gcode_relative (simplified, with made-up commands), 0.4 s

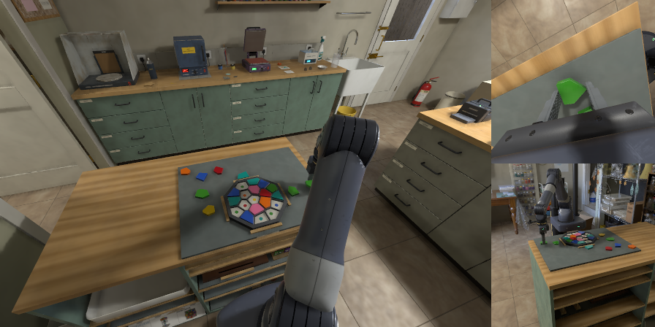R 484 -333 901, 0 1 -100, -99 16 0, 50. Base. Camera 22 127 1532, 72 -22 -66, -29 -96 0

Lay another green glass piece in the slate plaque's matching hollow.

G91 G1 X-20.6 Y59.5 Z23.9 A-0.1 B-0.1 C27.8 S46.4
